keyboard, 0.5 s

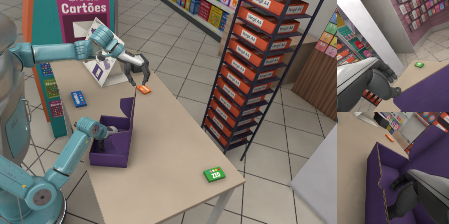R -161 880 771, 1 100 1, 66 -1 75, 58, tips 13 7 124, 21 79 125, 4 81 125. L -50 569 846, 25 96 -17, -97 24 -7, 24, tips 14 -27 124, 21 -66 125, 4 -66 126. Base. Camera 897, 8 64 76, 99 -13 0

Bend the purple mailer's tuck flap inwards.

R> x3 thumb 1 -1 1 index 0 2 -1 L> a6 f8 s13 e2 x7 thumb 1 -4 1 index 0 4 1 middle 0 5 0
